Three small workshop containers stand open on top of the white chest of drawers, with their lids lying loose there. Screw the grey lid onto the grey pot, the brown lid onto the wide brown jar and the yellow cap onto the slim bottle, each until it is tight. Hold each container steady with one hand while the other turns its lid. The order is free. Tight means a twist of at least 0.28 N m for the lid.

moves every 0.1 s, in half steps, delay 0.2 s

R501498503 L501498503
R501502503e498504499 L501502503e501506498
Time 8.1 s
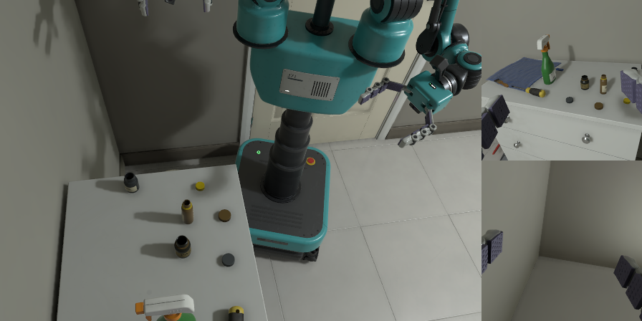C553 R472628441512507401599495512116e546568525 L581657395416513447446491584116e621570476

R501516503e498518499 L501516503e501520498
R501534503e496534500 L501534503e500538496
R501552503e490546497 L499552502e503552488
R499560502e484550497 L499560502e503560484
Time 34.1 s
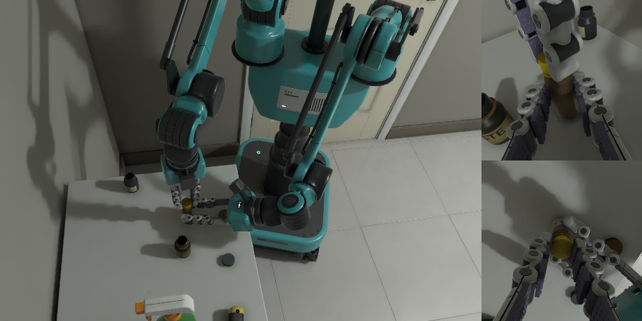C553 R479709375500600500595500532022e508603466 L481722375409537518519500598025e576635433

hold
hold
hold
hold
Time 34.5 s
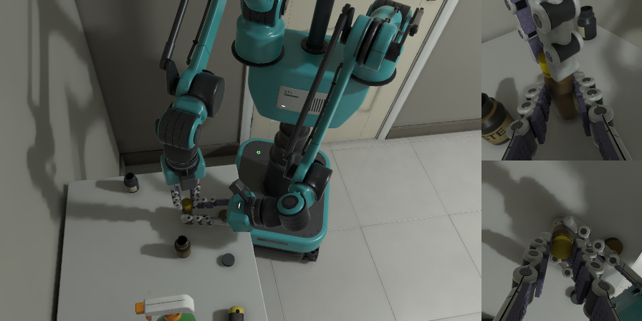C553 R479709375500600501594500533022e508603466 L481722374409537518519500598025e576636433

R503498504500502500519 L501496503500498500524
hold
hold
R502496501 L504498502
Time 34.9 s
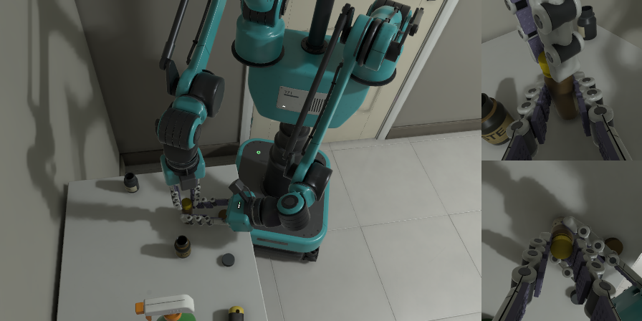C553 R479709375500600501595500533030e508603466 L481722374409537518519500598026e576635433

hold
hold
R502494501 L504496502
R504490502500502500500 L507492499
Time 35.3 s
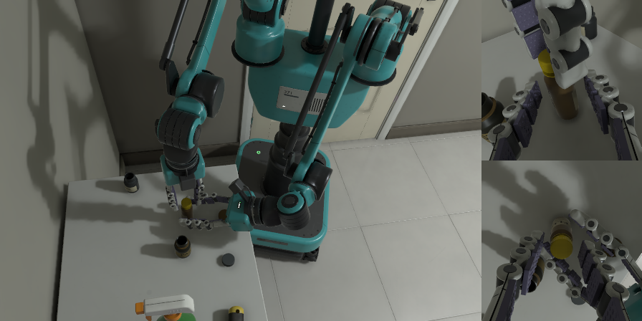C553 R479709375500600501595500532041e508603466 L481722375409537517519500598050e576635433

R504482497 L514486498498498499500
R506470487497498501500 L529478496
R510460471497492501503 L541468498498496499500
R516456445499482502500 L552458508500494500500
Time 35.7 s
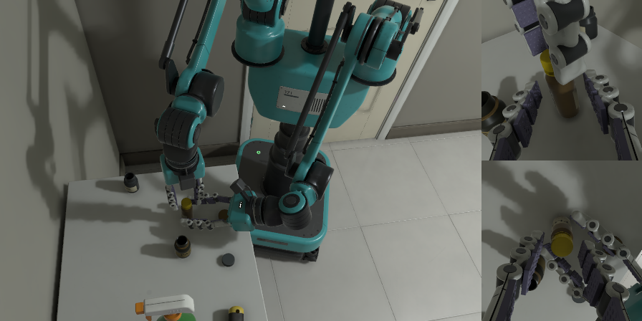C553 R479708375500600501595500531041e508603466 L482721374409537517518500598050e576634433

R522458424500474500504 L555450520501490498503
R529472409500466500500 L549450542501484498500
R538490409500462500500 L534452563502478496504
R553514424498458499500 L508460584502474496500
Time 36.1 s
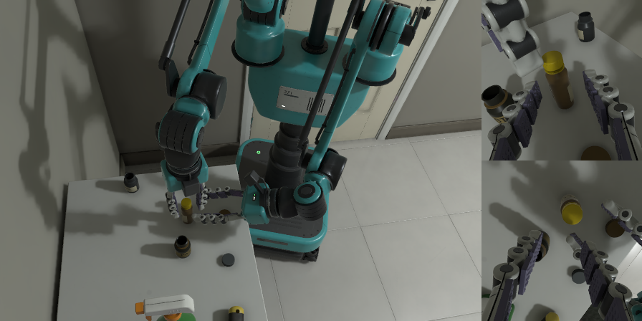C553 R481702365500600500591500541045e509605464 L490715375408538513514500599052e580627435

R564538442498456499500 L483468594500474496500
R578560460497454501500 L451478594500478496500
R582574473497454501503 L428486587499484497503
R580574482500458500500 L408496573501488498500
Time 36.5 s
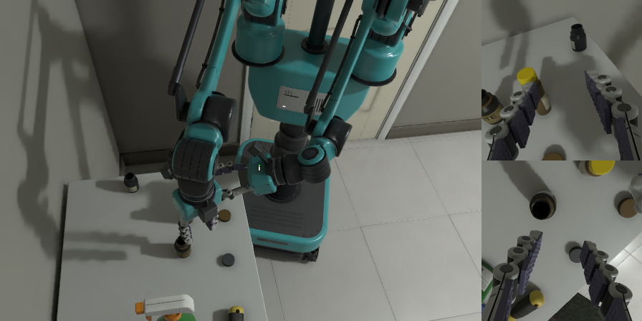C553 R489705353500600501579500561045e511613454 L491709388408540500500499600054e582613446

R571566488500464500500 L399502560500490500500
R554550491500474500500 L391512540499490502500
R538532496500476500500 L389518521498488504500
R521516499500464500500 L397522505497488505500
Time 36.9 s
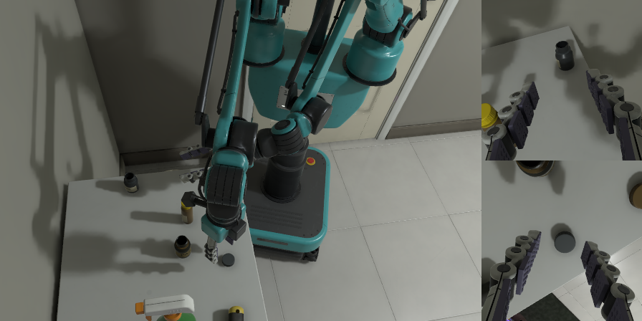C553 R502717349499600500562500578048e515619449 L476709400409541493492499600057e575609454

R509504500500442500500 L410522493497488505500
R504498500500412500500 L433516492497490505500
R504496502500386500500 L455510491
R504496502500370500500 L477504497499496502500
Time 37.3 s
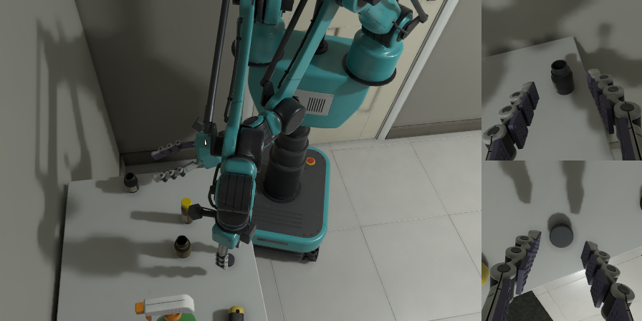C553 R505721348499600500542500591048e517621447 L459713401409539486485500599057e565615456

R503496504500364500500
R504496502500362500500
R501496503500362500500
R502496501500362500500
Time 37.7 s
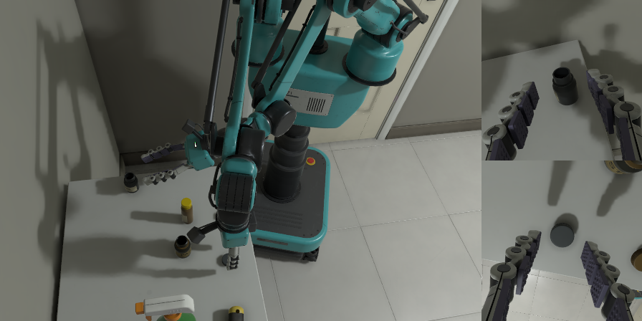C553 R505721348499600500471500596048e517621447 L454714400409538484483500599057e561618456

R502496501500362500500
R504496502502362501500
R504496502502362501500
R503496504500362500500
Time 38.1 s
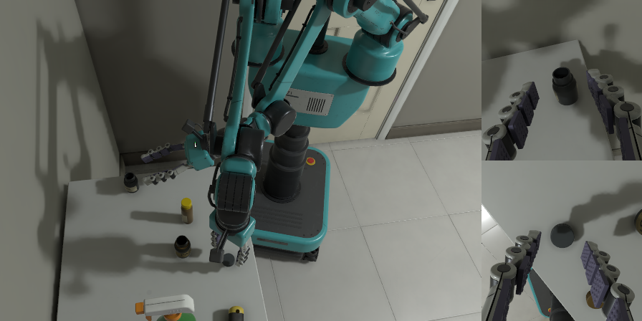C553 R505720348500600500412500547048e517621447 L454714400409538484483500599057e561619456

R501496503500362500500
R501496503500362500500
R502498501500362500500
R504498502500362500500
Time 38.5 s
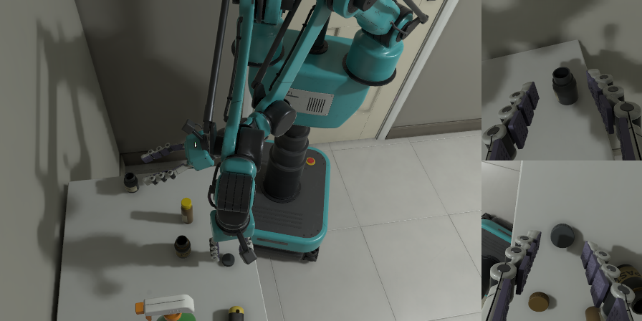C553 R505720348500600500404500471048e517621447 L454714400409538484483500599057e561619456

R504496502500362500500
R504496502500362500500
R502496501500366500500
R502496501500382500500
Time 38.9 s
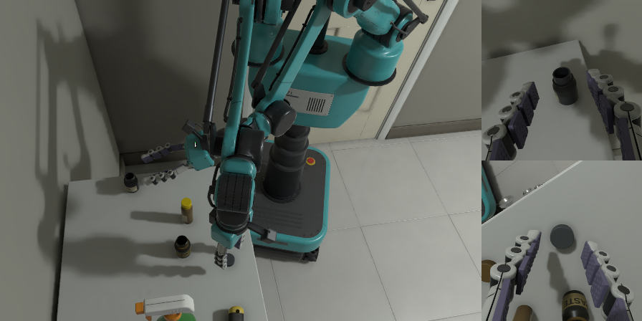C553 R505721348500600500454500411048e517621447 L454714400409538484483500599057e561619456

R502496501500408500500
R501496503500442500500
hold
hold
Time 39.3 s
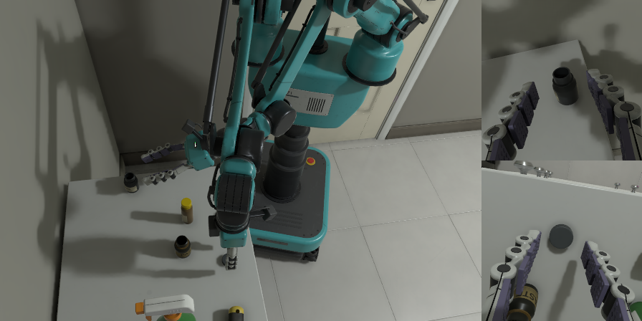C553 R505721348500600500516500401048e517621447 L454714400409538484483500599057e561619456

hold
R504496502
hold
hold
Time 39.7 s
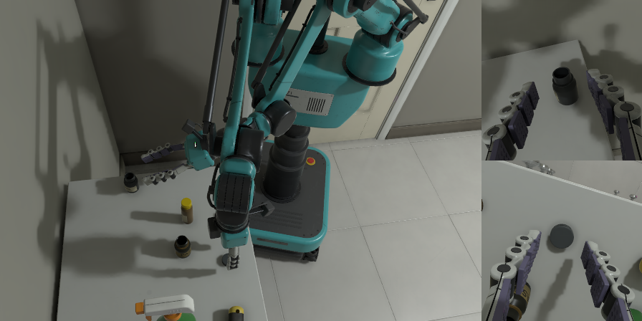C553 R505721348500600500523500403048e517621447 L454714400409538484483500599057e561619456

hold
R504496502
hold
hold
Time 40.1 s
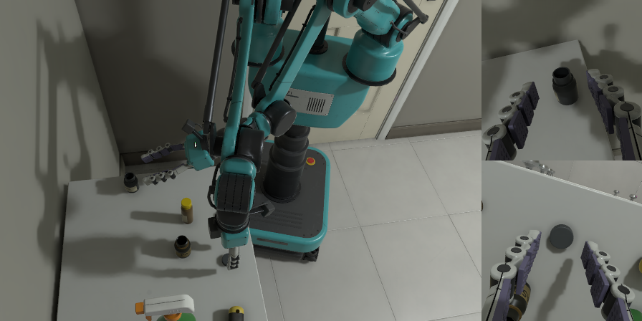C553 R505721348500600500523500403048e517621447 L454714400409538484483500599057e561619456

R504502502 L496516500
R504510502 L487536498
R502522501499500502500 L473554496
R499528502 L461562492
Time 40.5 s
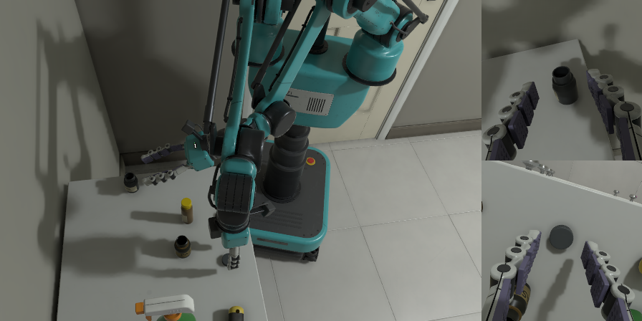C553 R505721348500600500523500403048e517621447 L454715400409538484483500599057e561619456

R501530503 L455554491
R501526503500500500496 L455542491501498503497
R504520502 L462524495
R504512502 L472514498500500500500
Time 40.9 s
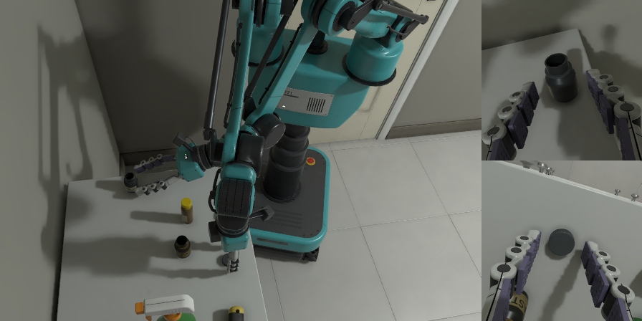C553 R505726348499600500523500403048e517623446 L447725398409538484483500599057e555628453

L485504499
hold
R502498501
hold
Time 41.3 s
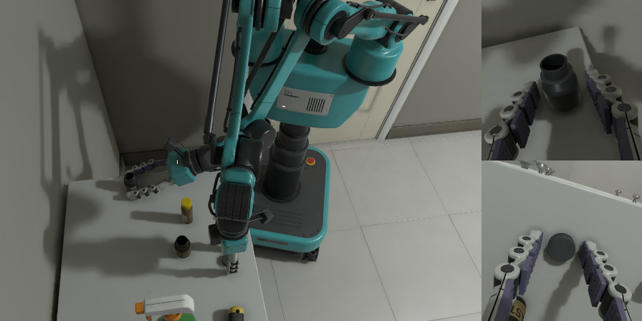C553 R505728348500600500523500403044e517624445 L443728398409537484483500598054e552634453

R502498501500500500460 L502496501500500500460
R501496503500500500460 L502496501499500502460
R501496503500500500460 L502496501499500502460
R501498503500500500471 L502496501500500500460
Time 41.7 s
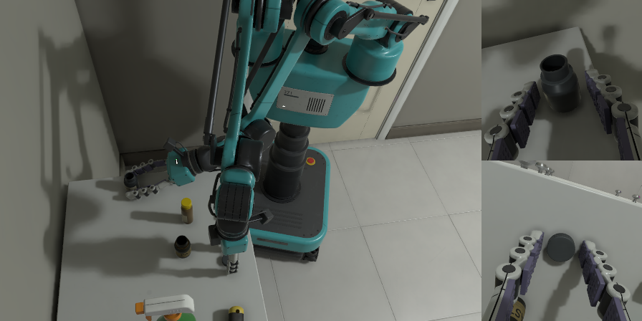C553 R505729348500600500523500403036e517625445 L442728398409538484483500599052e552634453

L502496501500500500490
L504496502500500500490
R502492501499498502500 L504496502500500500490
R501482503499496502500
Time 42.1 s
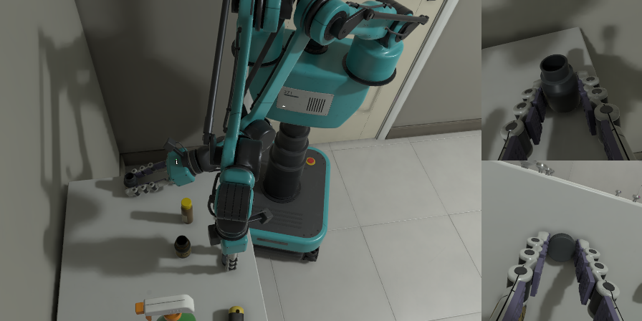C553 R505729348500600500523500403028e517625445 L442728397409537484483500599033e552634452

R492466503500492500500
R480448504500490500500
R462428504500486500500 L501496503
R445414504500484500500
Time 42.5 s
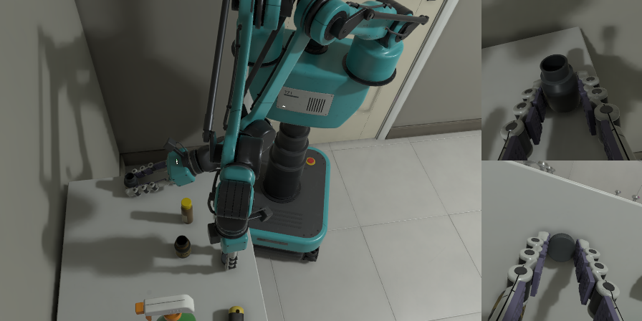C553 R504726348499600500526500403028e517624446 L443728397409537484483500599033e552634452

R428406505500482500500
R418406509500480500500
R412416517499480502500
R408430528497482501500
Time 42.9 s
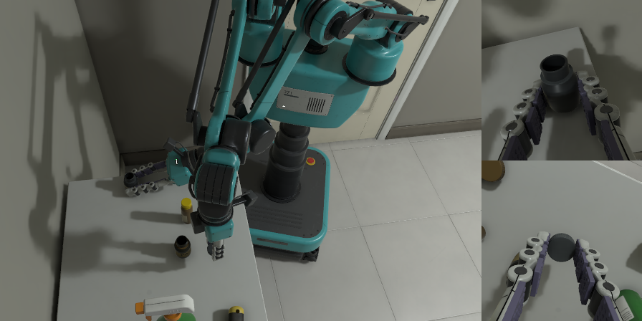C553 R495712349500600500535500406028e514619449 L442728398409537484483500599033e552634453

R405448545497484501500
R399466560500486500500
R398480572500486500500
R397490579502486501500
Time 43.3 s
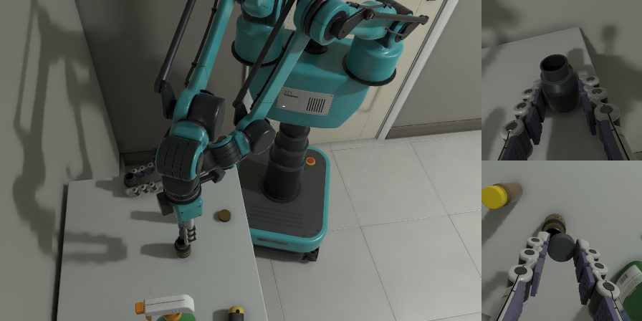C553 R479702354500600499544499410028e508615454 L442728398409537484483500599033e552634453

R398494581502486501500
R399498584502486501500
R406502587500488500500
R416510595499486502500
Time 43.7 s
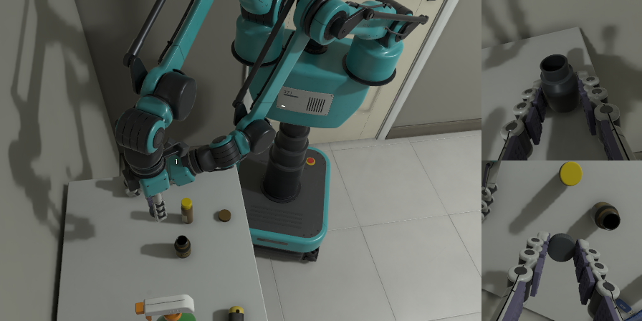C553 R461701366500600500551500414028e502609461 L442728398409537484483500599033e552634453

R429518599499486502500
R444528604501484503500
R458534600502486501500
R470534588502486501500
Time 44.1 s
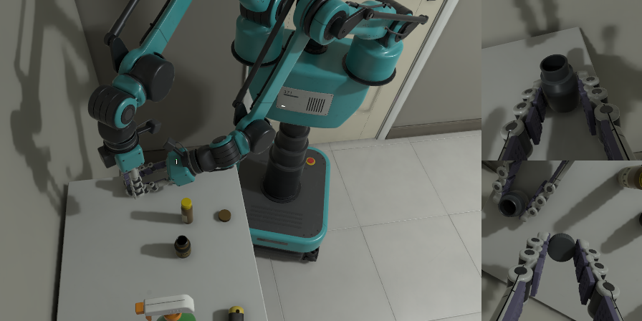C553 R447703382500600499558499419028e497604469 L442728398409537484483500599033e552634452

R480528568502488501500
R490520544
R497512525
hold
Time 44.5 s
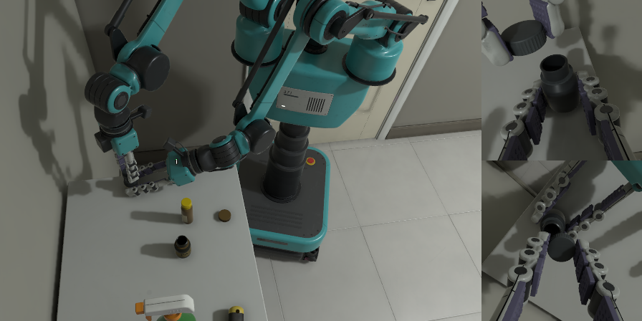C553 R442709395499600499564500423028e495601475 L442728398409537484483500599033e552634452

hold
R501496503
hold
hold
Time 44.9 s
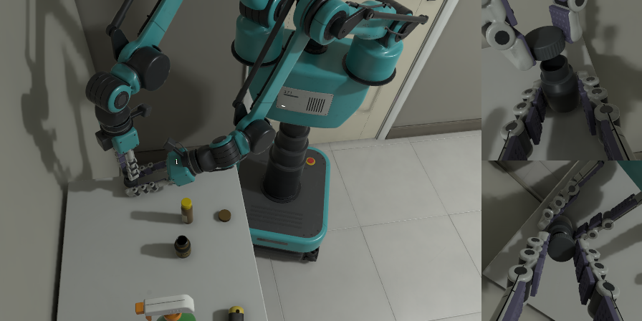C553 R442711397499600500565500424028e495601475 L442728397409537484483500599033e552634452

hold
R501500503
R501504503
R501512503
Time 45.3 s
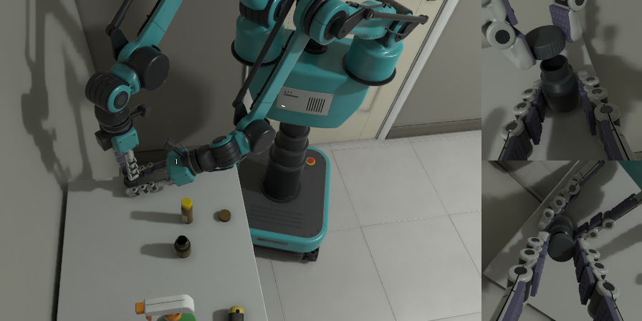C553 R441711397499600500565500424028e495601475 L442728398409537484483500599033e552634452

R501514503
R501516503
R501516503
R501514503
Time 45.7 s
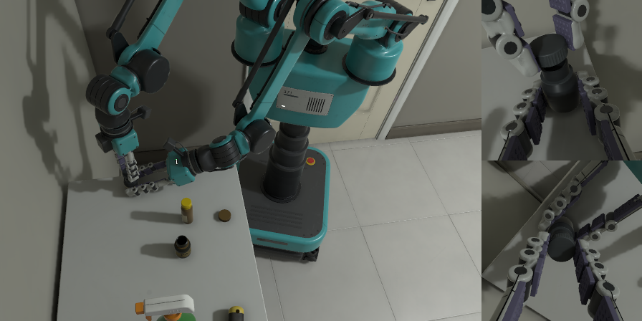C553 R441713398499600500565500424028e494601475 L442728398409537484483500599033e552634452

R502510501
R504506502
hold
hold
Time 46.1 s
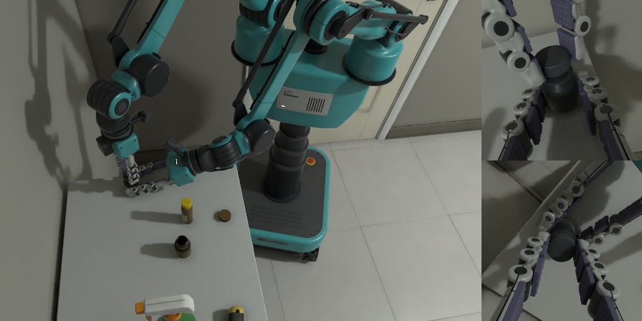C553 R441716398499600500565500424028e493603473 L442728397409537484483500599033e552634452

hold
R502498501500518500500
R502498501500540500500
R502498501500572500500
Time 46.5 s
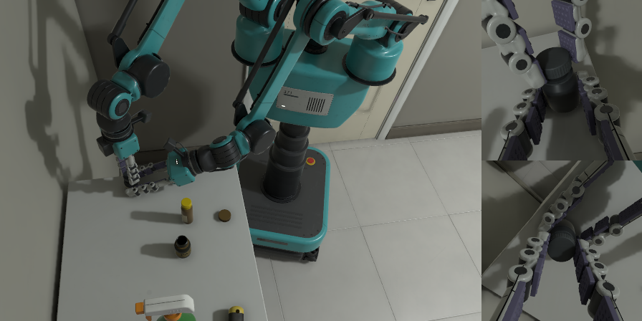C553 R441716398499600500565500424028e493603473 L442728397409537484483500598033e552634452

R502498501500598500500
R503498499500622500500
R503498499500634500500
R503498499499642502500
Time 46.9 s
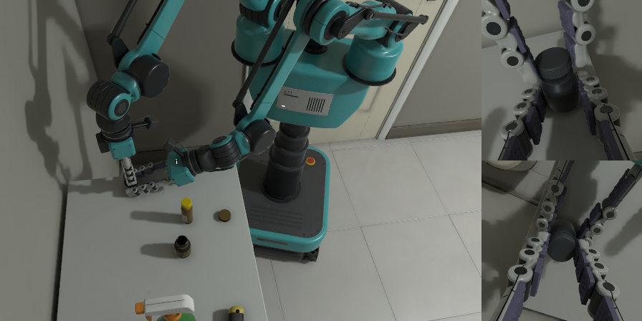C553 R441716398500600500529500404028e493603473 L442728397409537484483500599033e552634452

R503498499499644502500
R502498501499644502500
R502498501498644499500
R502498501498644499500
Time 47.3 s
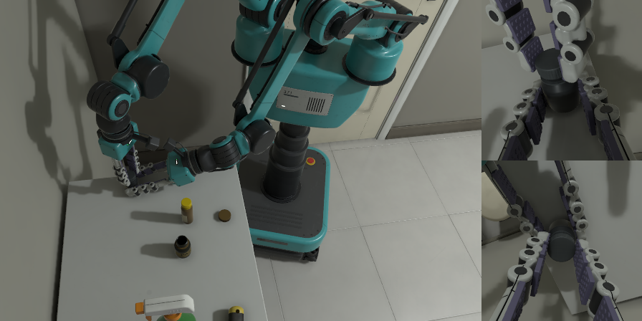C553 R441716397499600500451500413028e493603473 L442728397409537484483500598033e552634452

R502498501500644500500
R502498501500644500500
R501498503500644500500
R501498503500644500500
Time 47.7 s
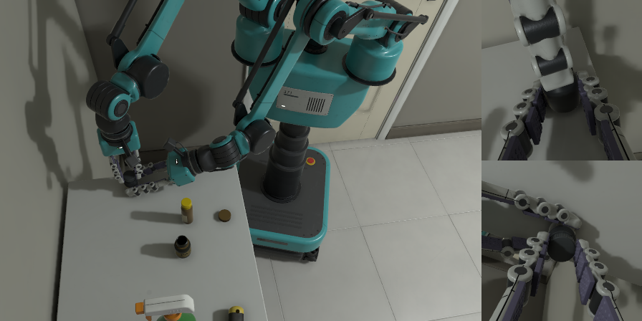C553 R441716397500600500403500476028e493603473 L442728398409537484483500598033e552634452

R501498503500646500500
R501498503500646500500
R501498503500644500500
R501498503500644500500
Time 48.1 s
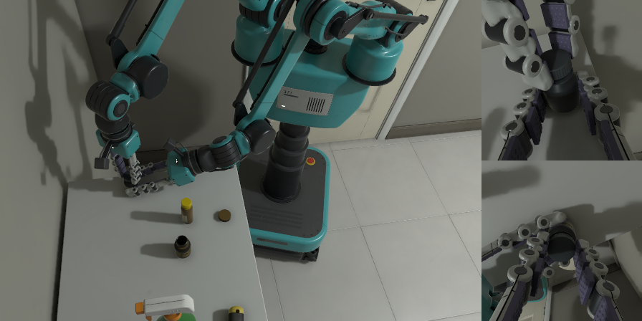C553 R441716397500600500417500556028e493603473 L442728398409537484483500599033e552634452

R503498504500644500500
R503498504499644502500
R503498504499642502500
R503498504500632500500
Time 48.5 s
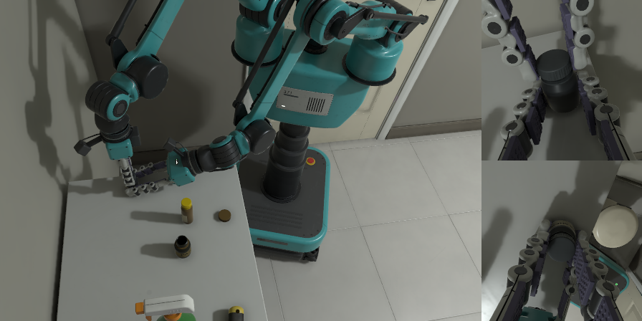C553 R440717397500600500484500599028e493603473 L442728398409537484483500599033e552634452

R503498504500618500500
R504498502500596500500
R504498502500576500500
R504498502500556500500
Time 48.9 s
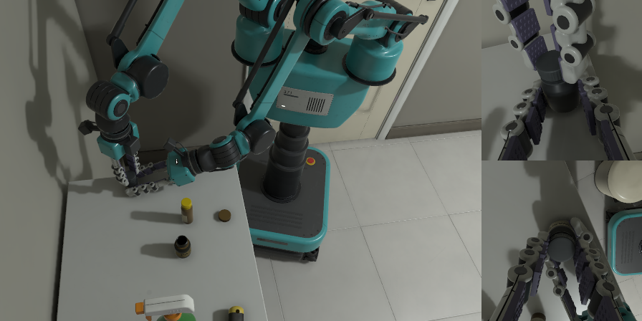C553 R440717398500600500555500584028e493603473 L442728398409537484483500599033e552634452

R504498502500540500500
R504498502500524500500
hold
R504498502500508500500
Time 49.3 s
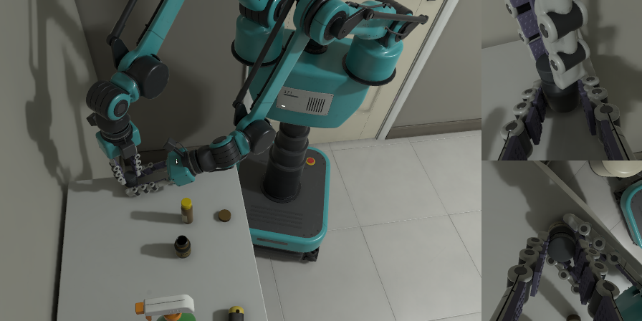C553 R441717398500600500578500563028e493603473 L442728398408537485484500599033e552634452

hold
hold
hold
R502496501500500500500
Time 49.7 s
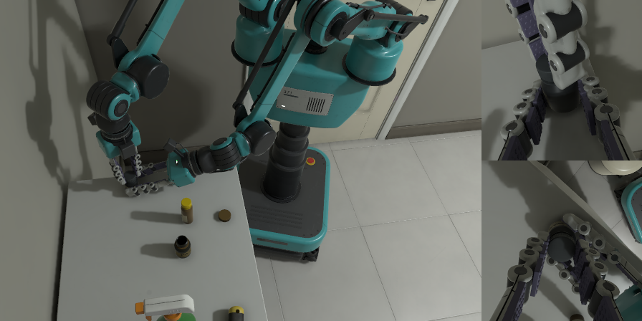C553 R441717398500600500579501561028e493603473 L442728398408537486485500599033e552634452

hold
hold
hold
R504496502500502500519 L502496501500496500525
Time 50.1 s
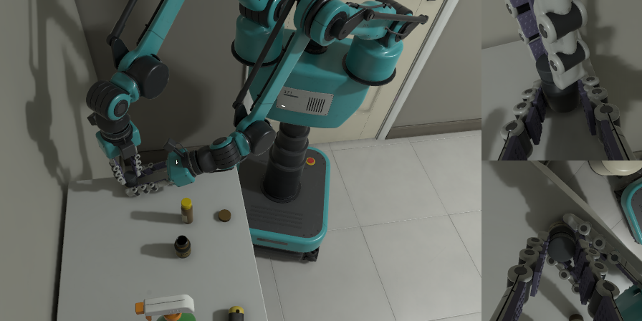C553 R441717398500600500578500562028e493603473 L442728398408537485484500599033e552634452

hold
hold
hold
hold
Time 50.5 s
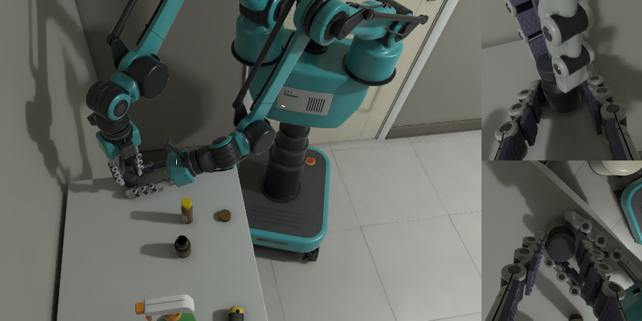C553 R441717398500600500579500562046e493603473 L442728397409537485483500599051e552634452

L504496502
R501492503500502500500 L505494503
R501482503500504500500 L512490503
R502470501 L522482504
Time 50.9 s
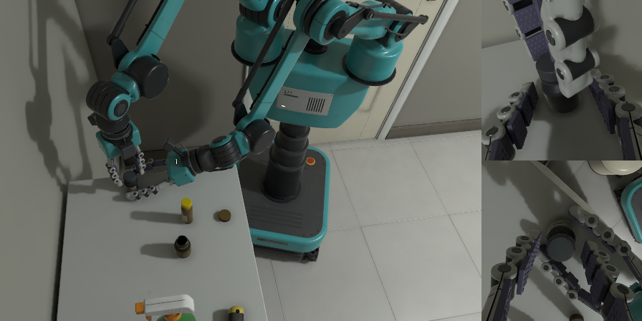C553 R441717398500600500579500561048e493603473 L442728398409538484483500598058e552634452

R504462502499504502500 L537472507
R504462502499494502500 L553462510
R504472502499474502500 L573458516
R504484502500446500500 L590460520501502498500
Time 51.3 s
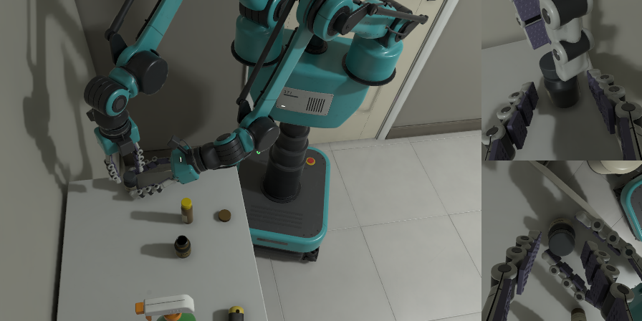C553 R441713398500600500580500560048e494602474 L446726398409538484482500598058e554631453

R502492501500416500500 L607468523501504498500
R502496501500396500500 L619476525502504496500
R501496503500384500500 L628482525502504496500
R503496504500380500500 L630486517503504495500
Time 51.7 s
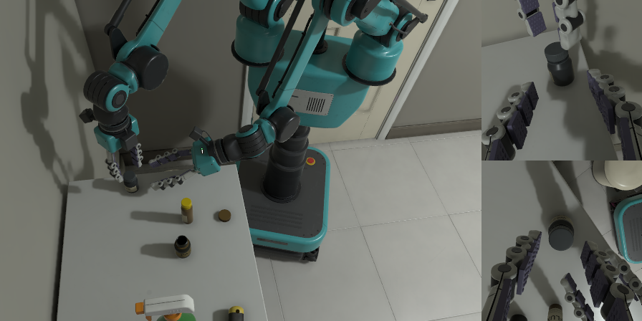C553 R441710398500600500557501582048e495601475 L461720401409538485483500599058e560622453

R503496504500378500500 L626488497503504495500
R502496501499378502500 L618486469
R502496501501378503500 L608486439
R502496501501386503500 L598484414501502498500
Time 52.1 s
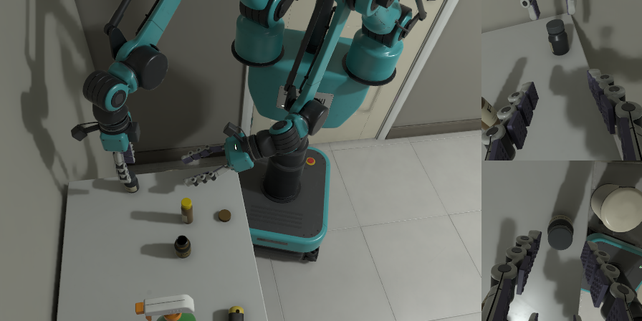C553 R441710398500600500492500600048e494601475 L481718403410541487485499599058e570615452

R504496502502402501500 L588482398500504500500
R507496504500424500500 L573482393500506500500
R514494507500450500500 L548484388499510502500
R531490515500470500500 L519484384498516504500
